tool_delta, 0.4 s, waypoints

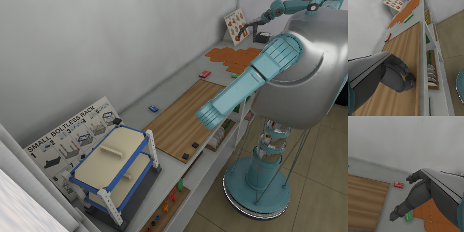R 437 481 1289, -32 92 -23, -61 -2 79, 96, tips 15 -12 123, 21 106 124, 4 106 125. L 232 803 938, 1 100 0, -3 0 -100, 27, tips 15 -28 123, 21 -69 125, 5 -70 125. Base. Camera 835, -4 65 76, 100 6 0

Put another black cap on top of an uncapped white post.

R500500500t500500500 L500500507500499500504t500505501i500499501m500501501 B500500500
